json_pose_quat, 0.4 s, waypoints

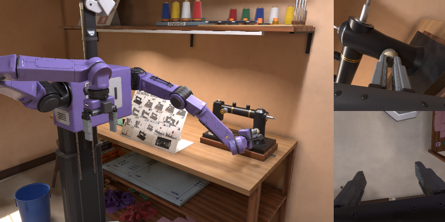R 367 -215 1097, 0 0 -100, 0 100 0, 94. L 610 551 926, -1 100 0, 26 0 -97, 13. Base. Camera 1107 -769 1445, -60 74 -29, 77 63 1
{"right": {"position": [0.367, -0.215, 1.097], "rotation": [0.001, -0.001, 1.000, 0.002], "gripper": 0.094}, "left": {"position": [0.610, 0.551, 0.926], "rotation": [0.700, -0.702, -0.098, -0.089], "gripper": 0.013}, "base": [0.000, 0.000, 0.000]}

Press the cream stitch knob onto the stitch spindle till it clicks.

{"right": {"position": [0.367, -0.216, 1.097], "rotation": [0.001, -0.001, 1.000, 0.000]}, "left": {"position": [0.609, 0.571, 0.926], "rotation": [0.700, -0.701, -0.099, -0.089]}}
